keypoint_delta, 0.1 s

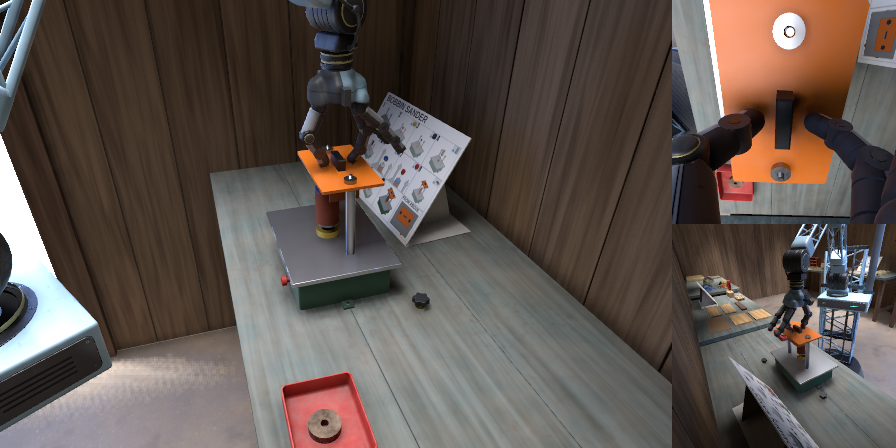R 1 383 911, 0 100 1, 96 -1 29, 38, tips 0 -31 176, 30 121 160, 0 30 179, -30 124 157. Camera 663, 0 52 86, 100 1 0

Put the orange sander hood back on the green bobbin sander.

R501481500485500495514500504t500492501i500504497m500505500r500500500
